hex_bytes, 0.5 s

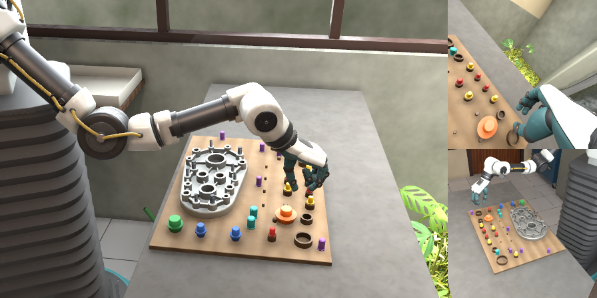R 177 554 798, 3 100 1, 98 -3 21, 21, tips 15 29 125, 24 66 126, 6 65 125, -10 40 66, -21 39 59. Base. Camera 687, 0 50 86, 100 0 0

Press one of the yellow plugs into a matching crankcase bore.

A529CD9D07D77F5857C84800800800800800800800800800800800800800800800800800800
